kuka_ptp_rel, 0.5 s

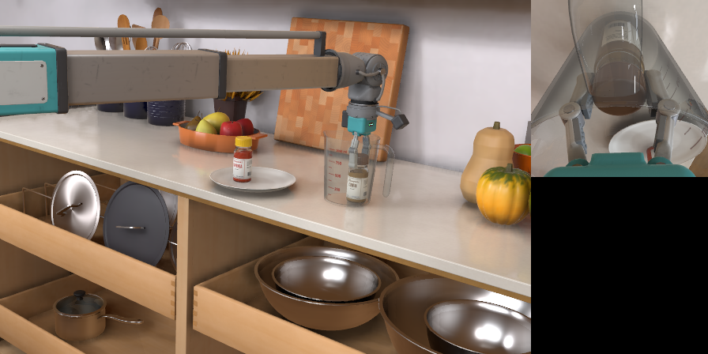R joints -73 257 243 0 -90 73, 332 939 93, 1 0 -100, 0 -100 0, 38. Torso joints 704. Camera 1005 -261 417, -59 77 -26, 78 62 5

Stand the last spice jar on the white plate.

GRIP(28.9)
